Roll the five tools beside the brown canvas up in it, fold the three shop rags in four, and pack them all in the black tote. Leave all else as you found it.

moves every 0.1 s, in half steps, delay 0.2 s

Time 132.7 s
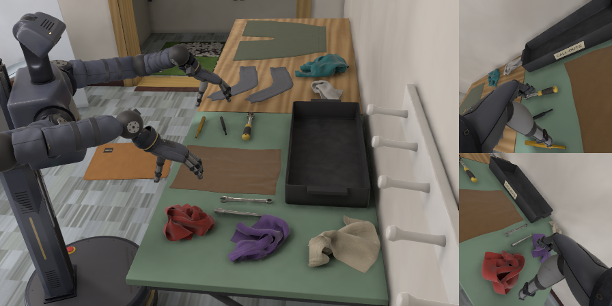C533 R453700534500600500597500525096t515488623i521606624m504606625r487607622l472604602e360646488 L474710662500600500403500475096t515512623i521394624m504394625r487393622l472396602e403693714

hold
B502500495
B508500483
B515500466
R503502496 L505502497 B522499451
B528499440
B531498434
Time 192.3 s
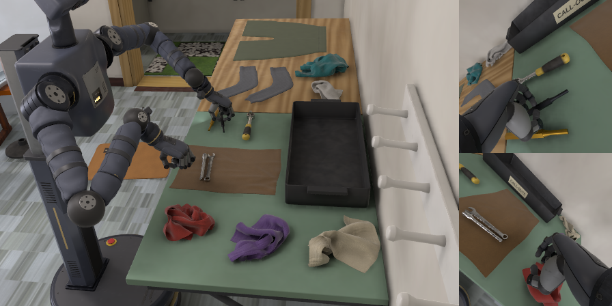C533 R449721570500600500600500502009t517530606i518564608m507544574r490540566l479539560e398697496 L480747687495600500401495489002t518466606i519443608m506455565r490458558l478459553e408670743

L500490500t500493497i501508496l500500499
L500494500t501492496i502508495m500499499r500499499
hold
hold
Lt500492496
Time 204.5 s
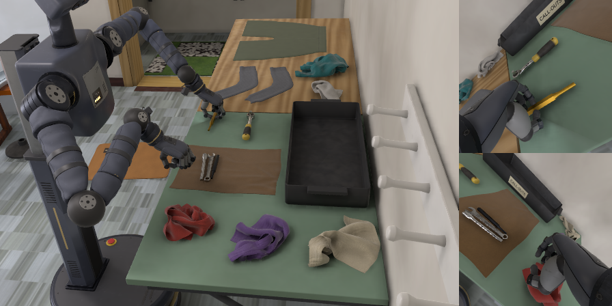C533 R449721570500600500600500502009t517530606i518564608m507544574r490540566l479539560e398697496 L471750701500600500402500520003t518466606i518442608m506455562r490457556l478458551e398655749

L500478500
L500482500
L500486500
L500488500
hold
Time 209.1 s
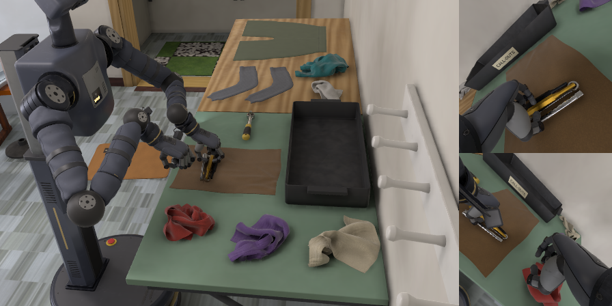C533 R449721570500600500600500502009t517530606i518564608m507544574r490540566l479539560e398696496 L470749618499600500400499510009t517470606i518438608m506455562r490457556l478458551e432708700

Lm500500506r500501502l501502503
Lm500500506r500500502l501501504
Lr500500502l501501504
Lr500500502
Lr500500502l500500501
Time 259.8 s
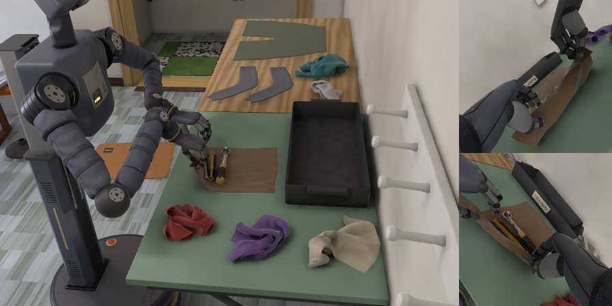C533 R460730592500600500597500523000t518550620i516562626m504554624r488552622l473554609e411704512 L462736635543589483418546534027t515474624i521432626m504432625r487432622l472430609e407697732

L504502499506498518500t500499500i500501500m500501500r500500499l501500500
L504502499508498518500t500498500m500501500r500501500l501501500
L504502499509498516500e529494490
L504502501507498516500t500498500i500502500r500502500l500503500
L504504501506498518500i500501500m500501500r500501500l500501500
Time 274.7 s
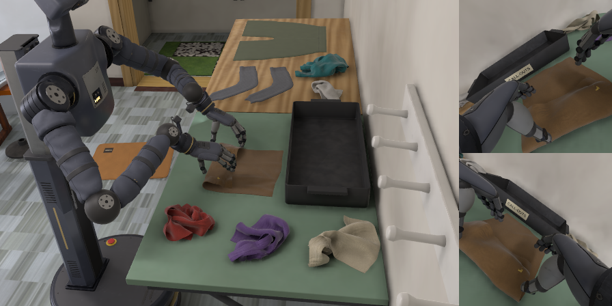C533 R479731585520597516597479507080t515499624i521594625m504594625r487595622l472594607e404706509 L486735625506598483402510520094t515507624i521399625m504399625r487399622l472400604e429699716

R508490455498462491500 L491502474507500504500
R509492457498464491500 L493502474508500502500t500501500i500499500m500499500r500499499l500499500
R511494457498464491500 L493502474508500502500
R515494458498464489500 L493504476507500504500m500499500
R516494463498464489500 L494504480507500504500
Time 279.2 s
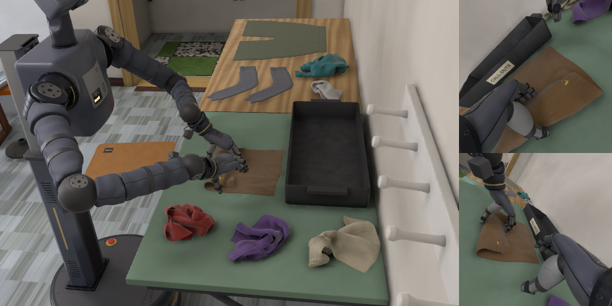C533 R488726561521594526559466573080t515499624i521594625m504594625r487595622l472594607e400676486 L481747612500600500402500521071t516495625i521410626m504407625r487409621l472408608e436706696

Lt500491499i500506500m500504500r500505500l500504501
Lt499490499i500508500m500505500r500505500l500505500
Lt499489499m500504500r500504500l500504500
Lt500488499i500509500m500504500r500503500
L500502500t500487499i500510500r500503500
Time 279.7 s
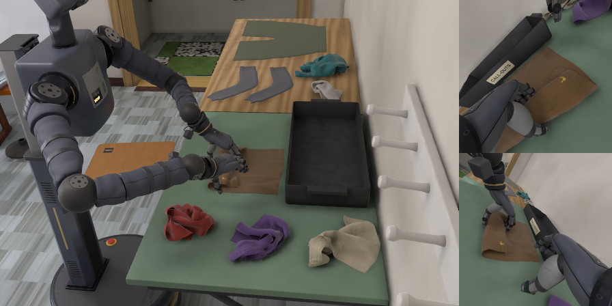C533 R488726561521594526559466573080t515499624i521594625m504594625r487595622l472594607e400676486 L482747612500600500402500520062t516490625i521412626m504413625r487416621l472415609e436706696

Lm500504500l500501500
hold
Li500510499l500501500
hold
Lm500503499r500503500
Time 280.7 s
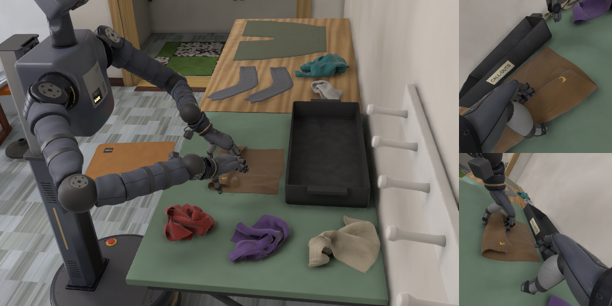C533 R488726561521594526559466573080t515499624i521594625m504594625r487595622l472594607e400676486 L482747612500600500402500521061t516490624i521412625m504415625r487417622l472418609e436706696

Lt500484499
hold
hold
hold
hold
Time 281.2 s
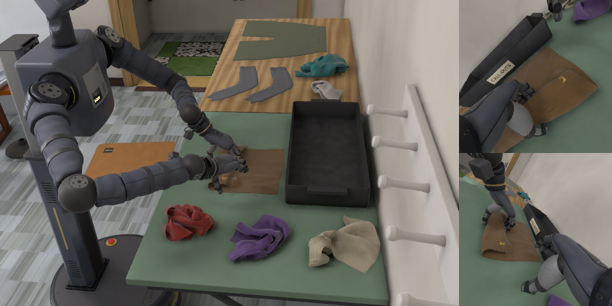C533 R488726561521594526559466573080t515499624i521594625m504594625r487595622l472594607e400676486 L482747612500600500402500520061t516490624i521413625m504416625r487417622l472419609e436707695

hold
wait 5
L500498500501500506500
L500496500501498513500
L498494498503498517500r500502500
L498494498504498519500i500511500
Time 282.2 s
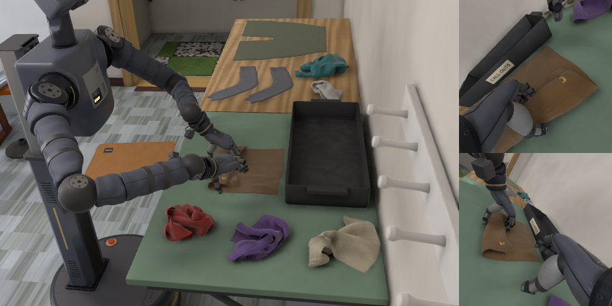C533 R488726561521594526559466573080t515499624i521594625m504594625r487595622l472594607e400676486 L482747612497600500402497520061t516490624i521413625m504416625r487417622l472419609e437706695

L500492498506498522500m500504500l500501500
L500492500505496524500
L500492500503496523500t501486498i500511499m500505499l500501500
L498494500504498521500t501487498i500512499m500505499r500502500l500502500
L498492500504500521500t501487498m500505499
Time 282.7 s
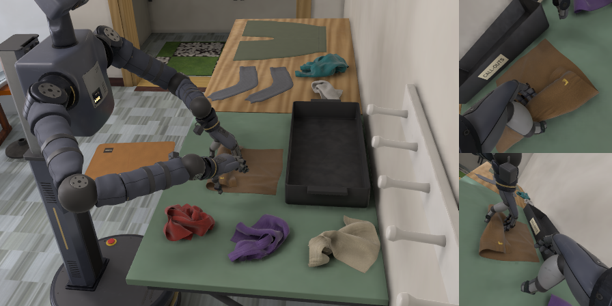C533 R488726561521594526559466573080t515499624i521594625m504594625r487595622l472594607e400676486 L481745612478597504404478517054t515485624i521415625m504417625r487418622l472419609e440704690

L500494500504500521500i500511500m500505500r500502500l500503500
L500492500504500521500t500492499i500509500m500506500r500502500l500505500
L500492500504500521500t500494499i500508499m500506500l500506500
L500494500503500523500t500494499i500508499m500506500r500502500l500505500
L500494500503500523500t500495499i500507499m500505500r500502500l500505500
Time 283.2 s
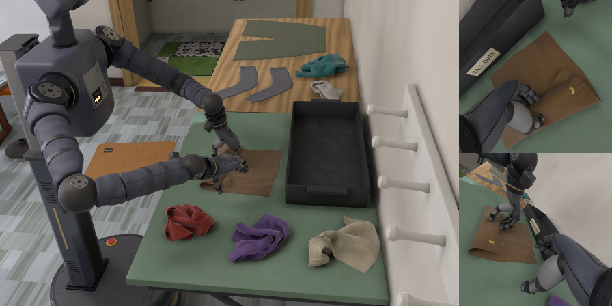C533 R488726561521594526559466573080t515499624i521594625m504594625r487595622l472594607e400676486 L480743612457590507411456515028t516469622i521428625m504426625r487421622l472425609e445702684

L500494500504500521500t500496499i500506499m500505499l501504500
L500496500504500521500t500496499i499505499m500504499r500502500l501504500
L500496500506500522500t500497500i499505500m500504500r500502500l500503500
L500494500504500521500t500497500i500504500m500503500r500502499l500503500
L500496500504500521500t500497500i500503500m500503500r500502499
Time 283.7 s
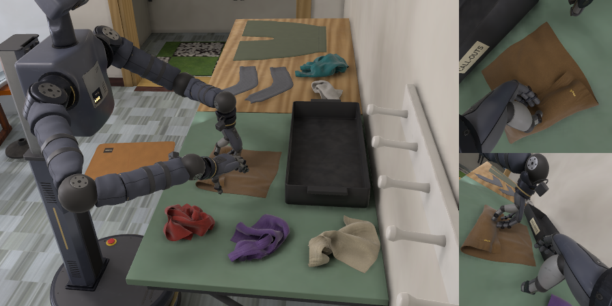C533 R488726561521594526559466573080t515499624i521594625m504594625r487595622l472594607e400676486 L480741612439579510423438513014t516463621i520436624m504432624r487424622l473432609e448699678

L500498500503500517500t499506503i501501501m500503501r500505500l500505500
L500498500502500509500t499506503i500501501m500503501l500505500
Lt499504503i500502501m500503501r500504500l500505500
Lt500499501i500504500m500505500r500505500l500505500
Lt500497500i500505500m500505500r500505500l500505500
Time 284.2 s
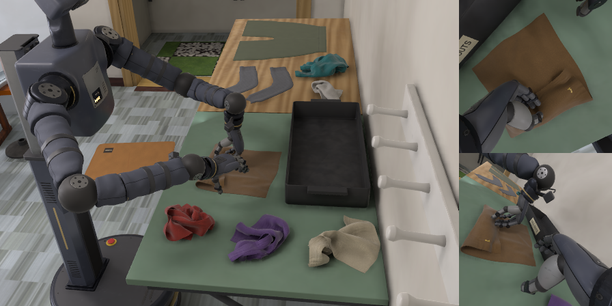C533 R488726561521594526559466573080t515499624i521594625m504594625r487595622l472594607e400676486 L479740612430570512431429512014t515467624i521438625m504436625r487429621l472438609e449698674

Lt500495500i500505500m500505500r500504500l500505500
Li500505500m500505500r500505500l500505500
Lt500496500i500505500m500505500r500505500l500505500
R502500502500504502500t500502500i500498500m500499500r500499500l500501500 L502494502498500498500t500502500i500497500m500499500r500506500l500495500
R507500506497510504500t500508501i500495501m500498500 L507484504498502489500m500497500l500494500
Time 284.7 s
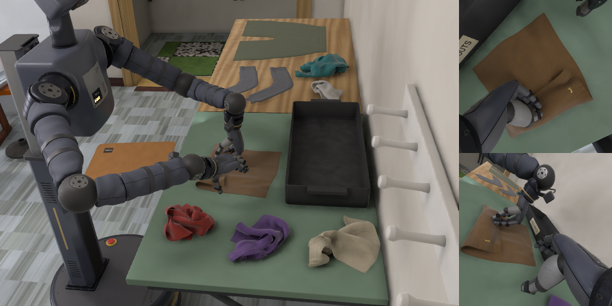C533 R488726561521594526559466573080t515499624i521594625m504594625r487595622l472594607e400676486 L479740612430570512431429512002t515462625i521446625m504444625r487437621l472446609e449698674

R514498513495516505500t500501500i500499500m500499500r500497500l500499501 L515474507498504481500t500507500i500492500m500493500r500498500l500491500
R519498518492522507500t500512500i500494500m500496500r500497500 L522466511495504476500t500508500i500492500m500492500r500494500l500493500
R523498519492528507500t500499499i500500499m500498500 L526466514494506472500t500506500m500494500l501493500
R523498519492530509500t500506500i500496500m500497500r500497500l500499501 L530476514494506472500t500509500i500491500m500492500r500492500l500491500
R523500519494530509500t501515499i500491500m500493500r500497500l500499500 L532486515493506474500t500505500i500495500m500495500r500495500l500494500
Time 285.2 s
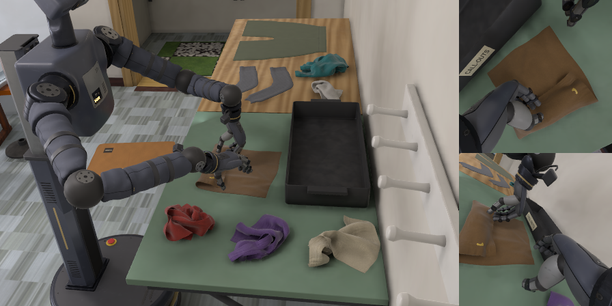C533 R492726564520596518572473564067t515508625i521589625m504591625r487592622l473592608e406674489 L484734614444582511420443517018t515470625i521437625m504436625r487436621l472435609e450696680

R523502519496530509500t500501500i500498500m500499500 L534494515493508476500t500506500i500494500m500494500r500494500l500493500
R525504519496530509500t500495500m500498500r500497500l500498501 L537498516494508478500t500505500i500496500m500495500r500495500l500495500
R525506519496530509500r500498500 L539500517494508480500t500505500i500495500m500495500r500495500l500495500
R523508519496530507500t500497500i499500500m500498500r500498500l500498501 L541500517492508480500t500505500i500495500m500495500r500495500l500496500
R520512521498528508500i500499500l500499500e533512536 L543502517492508480500m500497500r500497500
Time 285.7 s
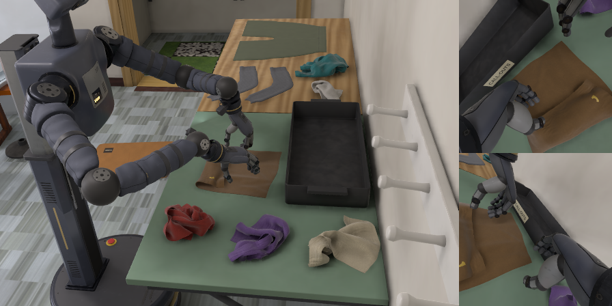C533 R498727569516598510588482544063t515509625i521586625m504587625r487588622l473590609e412678494 L493732617462592510411461524035t515478625i521429625m504428625r487428621l472426609e449695686

R522514521498528510500t500501500i500498500r500498500l500498500 L545504520494508480500t500504500i500496500m500497500r500497500l500496500
R522516521496530509500t500511499i500494500m500497499 L547506520494508480500m500498500r500498500
R522520521496530509500t500501500i500499500m500499500r500497500l499500499 L551508521492508478500t500504500i500497500m500496500r500496500l500496500
R520522521496528509500t500511499i500493500m500495500r500498500l499502499 L553510521492508478500m500497500r500497500
R520520521496526509500t500498500i501500500m500498500r500498500l499502499 L551510521494508480500t500503500i500497500m500497500r500497500l501497500
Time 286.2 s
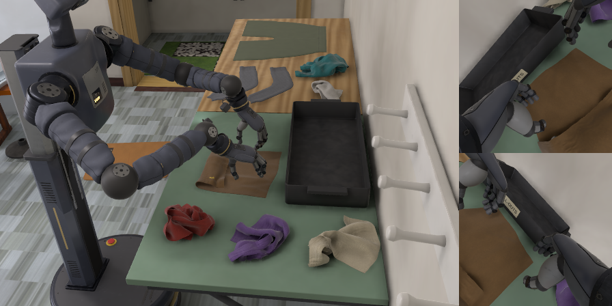C533 R503731574509600504598491519055t515513624i521582625m504584625r487586622l473584611e421682505 L507733622481598506408480533046t515483624i521423625m504423625r487422621l472420610e447695692

R519520518498526508500i500501500m500499500l499502498 L549510521494508482500
R517518516499522506500i500502500r500499500l499503499 L543512517493506484500t500502500i500497500m500498500r500498500l500498500
R512516513499518506500r500499500 L534512513495504487500
R507510508497512504500l500501499 L523508509498504491500i500499500
Rm500499500l500499499 L511502504
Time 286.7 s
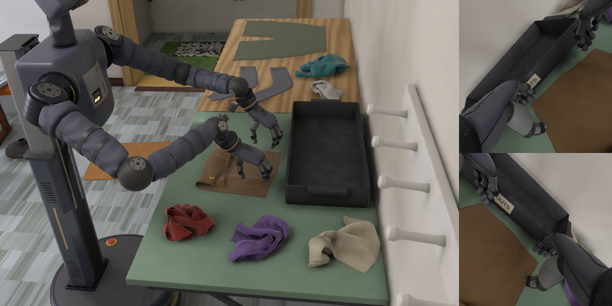C533 R508736579501600501600499496055t515512624i521582625m504582625r487583622l472585610e429686517 L520737627497600500409497540053t514487625i521419625m504419625r487418621l472416610e445696696

R500500500
hold
hold
R500508500 L500508498
R502518500 L500518498
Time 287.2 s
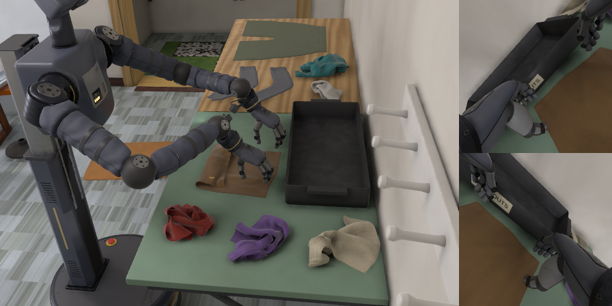C533 R509737579500600500600500492055t515512624i521582625m504582625r487583622l472584609e430686520 L523737628500600500409500542054t515488625i521418625m504418625r487418621l472416610e445696696

R502528498 L503528496
R500532498 L503532496
R500532498e498506502 L503532496
R500528498502500500500 L501526496
R500520498 L502520498
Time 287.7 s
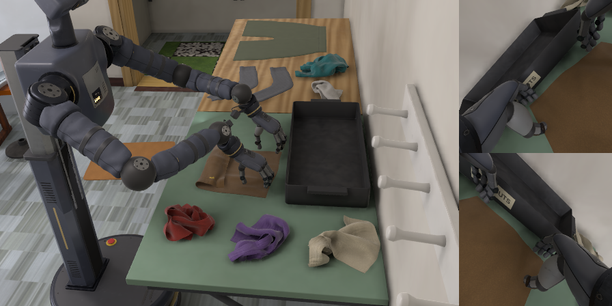C533 R509744579500600500600500492055t515512624i521582625m504582625r487583622l472584609e429689521 L523744627500600500409500542054t515488625i521418625m504418625r487418621l472416610e444698694

R500516498 L502516498
R500508500 Le502498500
hold
L500500500
Rm500501500
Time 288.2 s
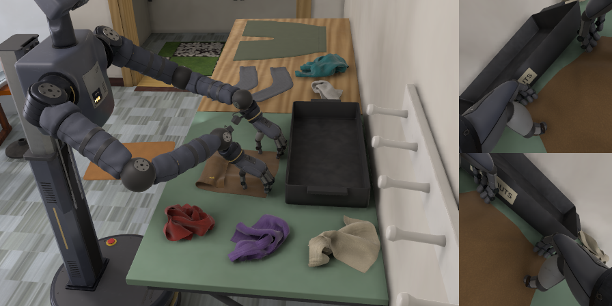C533 R509748579500600501600500492055t515512624i521582625m504581625r487583622l472584609e429690522 L524748627500600500409500542054t515488625i521418625m504418625r487418621l472416610e444699693

hold
R500504500 L500504500
R500506500 L500506500
R500506500500500502500m500501501 L498508500
R500508500 L500510500
L500510500t501501500
R500510500 Lm500499500
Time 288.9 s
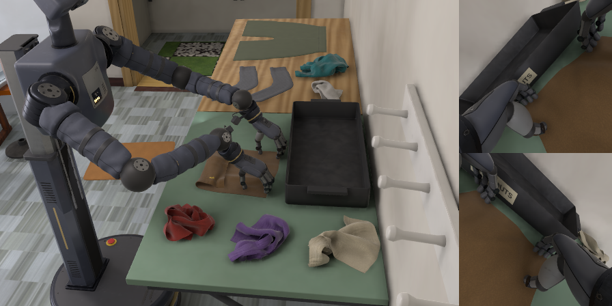C533 R509748579500600500600500492055t515512624i521582625m504582625r487583622l472584609e429690522 L524748627501600500409501542054t514487624i521418625m504418625r487418621l472416610e444699693

hold
L500512500
hold
Lm500499501
Rm501501501
hold
Rm500501501r500497500l500497500 Lt501500500r500503500l500503500
R498510500t500511499i500495500m500498500r500494500l500494500 L498512502t501491499i500505500m500502500r500506500l500506500
R496510499t501522497i500489499m500495499 L495512503t502480497i500510499m500505499
R494510499t503534491i499482497m500490498r500496500l500497500 L493512503t503468493i499517498m500509499r500504500l500504500
R494510499t503535488i499479496m500487498r500495500l500495500 L493512505t503465489i499521496m500512498r500505500l500505500
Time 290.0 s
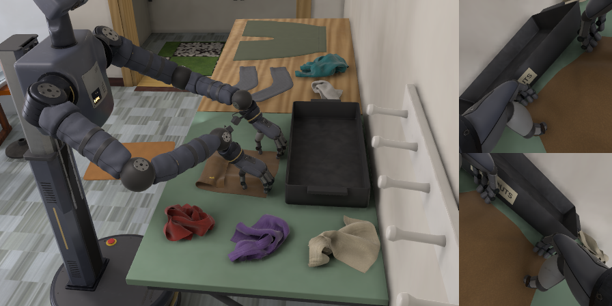C533 R509748579501600500600499492049t515516624i521580625m504581625r487578622l472580609e429690522 L524748627501600500409501542049t515484624i521420625m504420625r487422621l472420610e444699694

R494508499t502518494m500489499r500492500l500493500 L495512505t502479493m500511499r500507500l500507500
R495508497t500503500i500493499r500492500l500492500 L494512507t500494498i500509498r500507500l500507500
R495508497t499493504i500499500m500500501r500496500l500497500 L494510507502498500500t499506503i500501500m500500501r500503500l500503500
R495508497t498483507i500505502m500503502r500501500l500501500 L494510507t498517507i500495502m500496502r500499500l500499500
R495508497t498477507i500509502m500505502r500503500l500503500 L494512507t498524508i500491503m500494503r500497500l501497500
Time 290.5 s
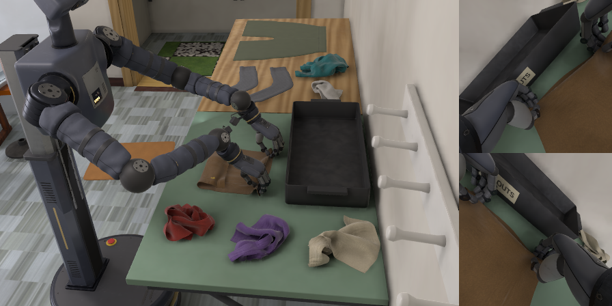C533 R508748579500600501600500492001t518549616i521562623m504566623r487570622l472572609e428691522 L522749627501600499409501542000t518451616i520438623m504435623r487430622l472428610e443700694

R493508496t498483504i500507502m500503502r500501500l500501500 L494512507t498518505i500493502m500497502r500499500l501499500
R495512497t499491502i500506502m500502502 L496514507t499511502i500493502m500498502r500501500
R496512497t499498501i500500501m500498501r500497500l500497500 L496514507t499504501i500499501m500501501r500503500l500503500
R495512497t500509499i500498500m500499500r500495500l500495500 L494514507t499496500i500501500m500501500r500506500l500506500
R495514497t501522494i500491498m500495499 L494514507t500485497i500507499m500503499
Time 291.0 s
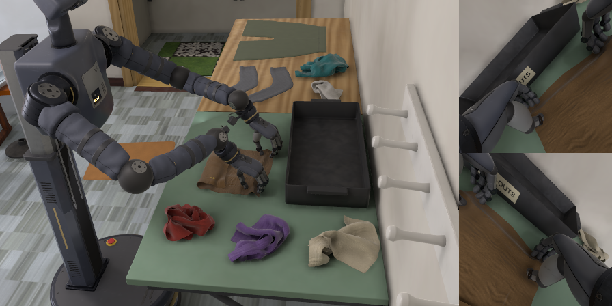C533 R507748579501600501600499492028t516526624i521568625m504570625r488570622l472572609e428691521 L521748627502600499409502541026t516472624i521431625m504431625r487430622l473428610e442700696

R495512497t503533487i500483495m500492497r500497500l501497500 L494514507t502473491i500514496m500507498
R493512496t504530485i499482494m500490497r500497500l501497500 L496514507t504467485i499519494m500510497r500502500l500502500
R493510496t502518490i499486495m500493498r500496500l500496500 L496512509i499516494m500509497r500503500l500503500
R493510496t502516492m500494499 L494512509m500506498r500503500l500504500
R495512497i499484495m500494499r500497500l500497500 L494512509t503481490i499516495m500505499r500503500
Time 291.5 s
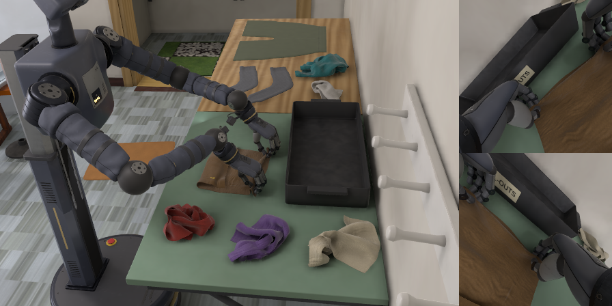C533 R506748580501600501600499492000t517549617i521561623m505563623r488564622l473567609e427691520 L520748628501600499409502541000t517453619i521439623m504438623r487436621l473434610e442700696

R495512495t503517491i499483494m500493498r500497500l500497500 L496512509m500505499r500503500l500502500
R493514494i499482493m500492497 L496512509t503480489i499518494m500506498l500502500
R493514494t503518490i499481493m500492497r500498500l500498500 L496514509t503479488i499519493m500507498r500503500l500503500
R491514496 L494514509
Rr500499500l500499500 L494514509i499520493
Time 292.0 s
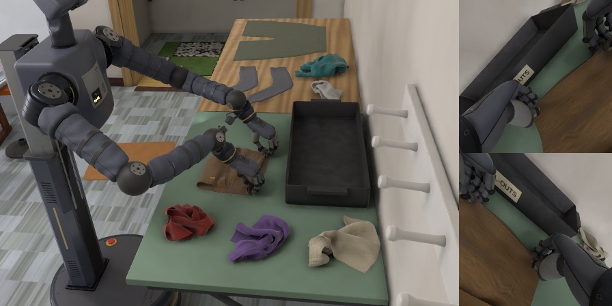C533 R505748580501600501600499493000t517551618i521562624m504561624r488559622l472561609e427691520 L519748628502600499409502541000t517451619i521438624m504441623r487440622l473438610e441701697

R493516494t502518490i498480493m501494498r500499500l500499500 L496516509t503479488m501506498r500501500l500501500
R493516494r500499500 L496516509i499521493r500501500
R493516494i498479493r500499500l500499500 L496518509t503478487i499521492m501507497r500502500l500502500
Rt503518489i499478492m500493497r500499500l500499500 Li499522492
R497514493t503519489r500499500l500498500
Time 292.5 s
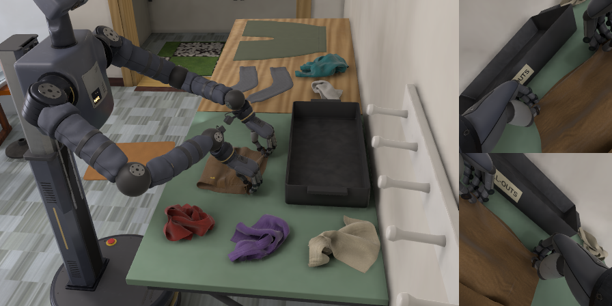C533 R503748580501600501600499493000t517552618i521563625m504558623r488558622l472560609e426692519 L518748629502600499409502541000t517450619i521438625m504442624r487443622l472441610e440701698

Ri498478492r500499500
Rr500499500 Lm500507497
Ri498477492m501494498r500499500 Lt502477486
Ri499477491r500499500
Rt502520488r500499500 Lm500507497r500501500l500501500
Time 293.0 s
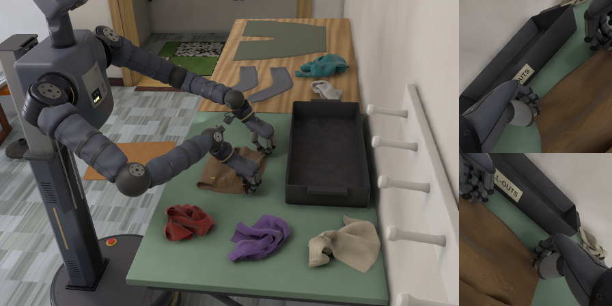C533 R503748580501600501600499493000t517552618i521563625m504556623r488556622l472558609e426692519 L518748629502600498409502541000t518451620i522439625m505443624r487444622l472443610e440701699

Ri497477491m500494497r500499500l501499500
hold
R497510493 L496512507
R495500495 L494502507505500505500i498522491
R493488496497500504500 L494490507
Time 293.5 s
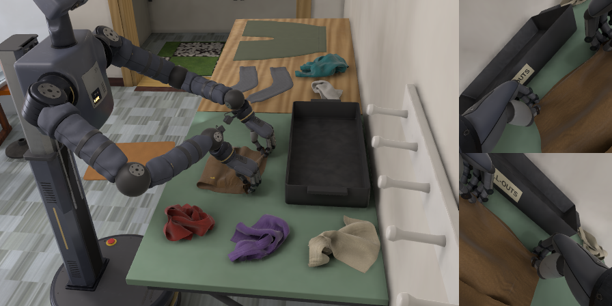C533 R503748580501600501600499492000t518552619i522563626m504556623r488555622l473557609e426692519 L518748629502600498409502541000t518450620i522438625m504444624r487445622l472443610e440701699

R492474500 L493476505503500505500
R489466502498502502500i498476491 L489466502t501477487m501505498
R487466501 L487464503502500502500r500501500
R487468503t502521488r500499500 L487466503i494522491l500501500
R487470503m501494498l500499500 L487468503t501477486i494523491m500505498r500501500
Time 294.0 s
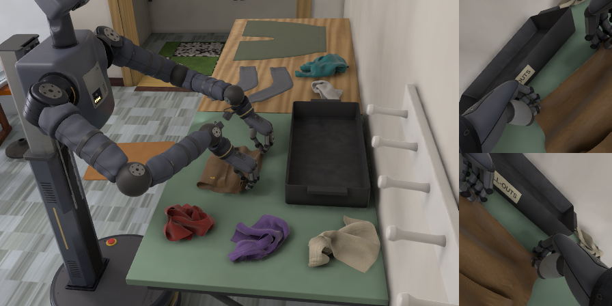C533 R501743580499600500600501492000t518552619i524562626m504555623r488555622l473556609e426690518 L516744630499600501409499542000t519449619i526439625m504447622r487445622l472443610e441699700

R487470503r500499500 L485468503
R485470503t501520488i492478491r500499500l500499500 L483468505i496525490
R483470505m500493497r500499500l500499500e504484493 L481470504m500506497r500501500l500501500
R482470506 L481472504
R483472505i492477490m500492496r500499500l500499500 L482474506
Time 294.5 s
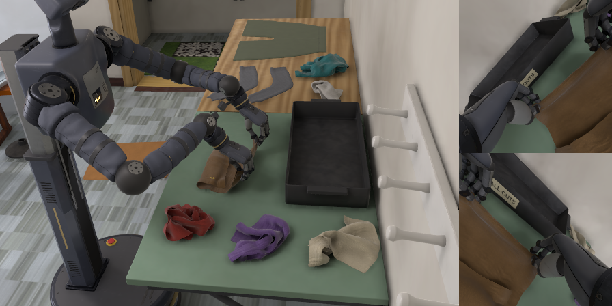C533 R497734581499600499600501492000t518554618i528561626m505555624r488553622l473555609e427687516 L511734630498600501409498542000t517448620i519437626m504446623r487447622l472444610e441696704

R483476505i492476490 L482476506
R485480503 L485480505
R487486501 L487486505
R494492499 L493494505
R498498498
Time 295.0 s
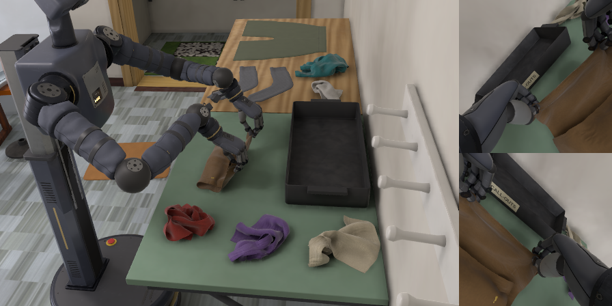C533 R493728583499600499600501492000t516555618i523562626m503555624r488552622l473554609e427685515 L507728631498600501409498542000t517448620i517437626m503447623r487447622l472445610e440695706

L500502502
hold
hold
R492496500 L493496503500500498500
R483490503498500498500 L487490505
R474484505499500496500 L478484508499500496500
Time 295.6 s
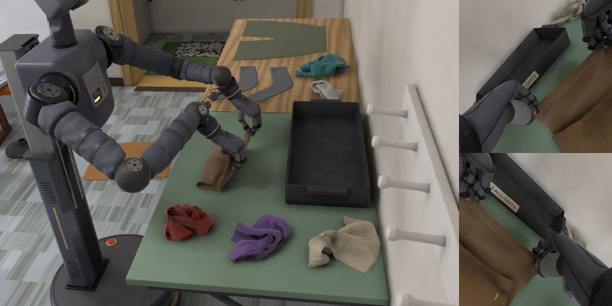C533 R492726583499600499600501492000t516555618i523563627m503555624r488552622l473554609e427685514 L505727632498600501409498542000t517448620i517437626m503447623r487447622l472445610e440695707

R468480506499500496500 L472480508499500496500
R466482507501500494500 L470482508499500496500
R466484507501500494500 L470484508497500493500
R464490507499500496500 L468488508497500493500
R463492509499500496500e496498491 L468492508497500495500
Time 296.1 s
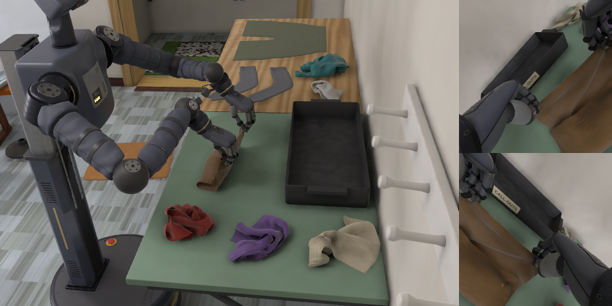C533 R485722585503600499600497492000t516554618i523563627m503555624r488552622l473554609e426685513 L500722633502600500409502542000t517448620i517437626m503447623r487447622l472445610e437694711

R463498509499500494500 L468498508497500495500
R466500507499500494500 L468500508497500495500
R463506509501500496500 L467504509499500496500e479496524
R461510508501498496500 L467506509499500494500e478496526
R461512508499500494500 L465512509497500493500
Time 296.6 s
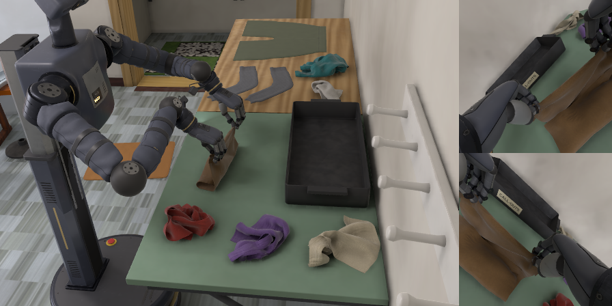C533 R476721587508600499599492492000t516554618i523563627m503555624r488552622l473554609e425686512 L491721635507600497409508542000t517448620i517437626m503447623r487447622l472445610e431694717

R463514509499500494500 L465514509497500495500
R463518509499500494500 L467514509497500495500
R464520507499500494500 L470516508499500496500
R466522507499500496500 L470518508499500496500
R468520506499500496500 L472520508497500495500
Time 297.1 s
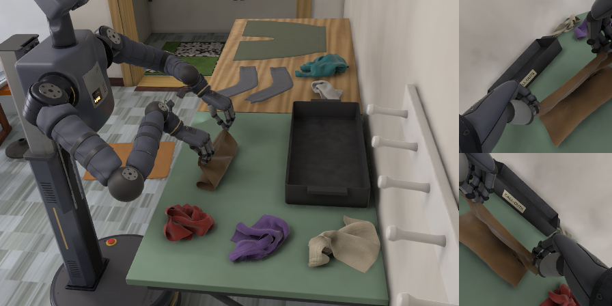C533 R466724589514599499599486492000t516554618i523563627m503555624r488552622l473554609e422690512 L482723637513599495410514541000t517448620i517437626m503447623r487447622l472445610e424694724

R470522506499500494500i497474489e491512502 L474520509497500495500
R472524504499500494500 L476522509499500496500
R474526505499500496500 L476524507499500494500
R474528505499500496500 L476528505497500493500
R474530505501500494500t502520487 L478530506
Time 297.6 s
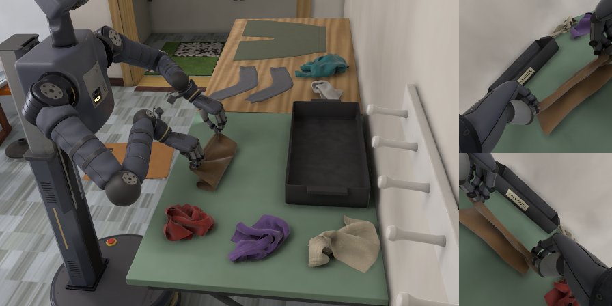C533 R458731591520598498598480492000t517554618i525562627m503555624r488552622l473554609e419696513 L474729639517598493411519541000t517448620i517437626m503447623r487447622l472445610e415695729

R474534505501500496500 L480532506497500495500
R479532504499500496500 L483532505
R483530503499500496500 L485530505499500496500
R487526501 L487526505
R490522500498500498500 L489520504498500498500
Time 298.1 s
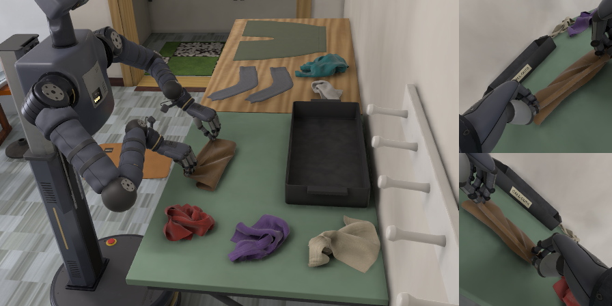C533 R452738593524597498597476492000t517554618i525562627m504555624r488552622l473554609e415701514 L470737640521597490412524541000t517448620i517437626m503447623r487447622l472445610e409696731

R494512499 L493512503
R496506499
hold
hold
R500500498500500500500
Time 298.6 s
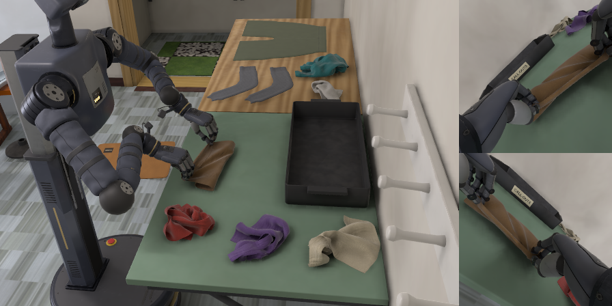C533 R450742593526597498596474493000t517554618i525562627m504555624r488552622l473554609e413703515 L467741641523597489412526541000t517448620i517437626m503447623r487447622l472445610e405697732

Re505494497 L500500500
Rt502518489i495476490m501493497 Lt503479488i503524491m501505498
R500502498t500506497i495482494m501496499r500502500l500502500 Lt501491496i503519494m501502500r500498500l500498500
Rt498488504i495492498m500502501r500506500l500506500 L500502500t498509503i502508498m501497502r500494500l500495500
R498502498t497481506i496497499m500504501r500507500l500507500 L498502498500498500500t496517504i501504499m501494502r500494500l500494500
